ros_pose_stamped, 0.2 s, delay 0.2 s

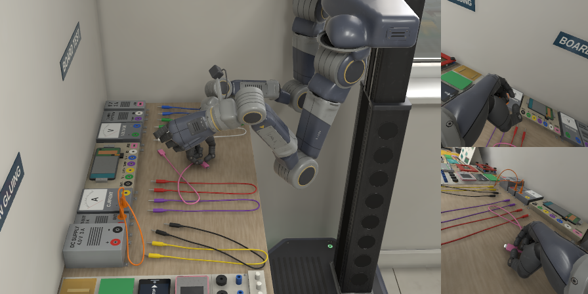R 423 102 5, -18 39 -90, 81 58 9, 0, tips 18 36 105, 19 58 106, 6 44 73, -10 40 65, -21 39 59. L 514 296 242, 50 -64 -59, -79 -62 0, 7, tips 17 -31 107, 18 -62 108, 7 -44 74, -10 -40 66, -22 -39 60. Base. Camera 422 1518 999, -3 -83 -55, -100 3 1
right_pose: {position: {x: 0.4233, y: 0.1021, z: 0.0046}, orientation: {x: -0.439, y: -0.871, z: -0.138, w: 0.174}}
right_gripper: {position: 0.0000}
right_thumb: {thumb_x: 0.0177, thumb_y: 0.0360, thumb_z: 0.1049}
right_index: {index_x: 0.0186, index_y: 0.0578, index_z: 0.1060}
right_middle: {middle_x: 0.0064, middle_y: 0.0436, middle_z: 0.0732}
right_ring: {ring_x: -0.0101, ring_y: 0.0401, ring_z: 0.0653}
right_little: {little_x: -0.0213, little_y: 0.0393, little_z: 0.0587}
left_pose: {position: {x: 0.5135, y: 0.2962, z: 0.2416}, orientation: {x: 0.801, y: -0.389, z: 0.409, w: 0.198}}
left_gripper: {position: 0.0067}
left_thumb: {thumb_x: 0.0173, thumb_y: -0.0313, thumb_z: 0.1067}
left_index: {index_x: 0.0178, index_y: -0.0625, index_z: 0.1078}
left_middle: {middle_x: 0.0066, middle_y: -0.0435, middle_z: 0.0738}
left_ring: {ring_x: -0.0097, ring_y: -0.0403, ring_z: 0.0659}
left_little: {little_x: -0.0216, little_y: -0.0390, little_z: 0.0596}
base: {forward: 0.0000, left: 0.0000, turn_left: 0.000}

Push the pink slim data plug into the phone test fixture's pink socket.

right_pose: {position: {x: 0.4261, y: 0.1037, z: -0.0036}, orientation: {x: -0.438, y: -0.871, z: -0.137, w: 0.173}}
right_gripper: {position: 0.0057}
right_thumb: {thumb_x: 0.0176, thumb_y: 0.0317, thumb_z: 0.1073}
right_index: {index_x: 0.0176, index_y: 0.0619, index_z: 0.1082}
right_middle: {middle_x: 0.0063, middle_y: 0.0432, middle_z: 0.0745}
right_ring: {ring_x: -0.0103, ring_y: 0.0404, ring_z: 0.0653}
right_little: {little_x: -0.0207, little_y: 0.0394, little_z: 0.0592}
left_pose: {position: {x: 0.5128, y: 0.2959, z: 0.2420}, orientation: {x: 0.801, y: -0.389, z: 0.409, w: 0.198}}
left_thumb: {thumb_x: 0.0173, thumb_y: -0.0312, thumb_z: 0.1067}
left_index: {index_x: 0.0178, index_y: -0.0619, index_z: 0.1078}
left_middle: {middle_x: 0.0065, middle_y: -0.0436, middle_z: 0.0731}
left_ring: {ring_x: -0.0097, ring_y: -0.0402, ring_z: 0.0657}
left_little: {little_x: -0.0212, little_y: -0.0391, little_z: 0.0590}
